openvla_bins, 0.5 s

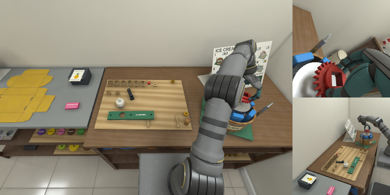R 477 -16 624, 0 65 76, 57 62 -53, 41, tips 13 13 105, 20 67 105, 5 67 105. Base. Head 0 52. Camera 1543, 0 -61 -79

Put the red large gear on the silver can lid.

126 131 137 113 133 124 83 128 128 128 128 128 128 128 128 128 128 128 128 128 128
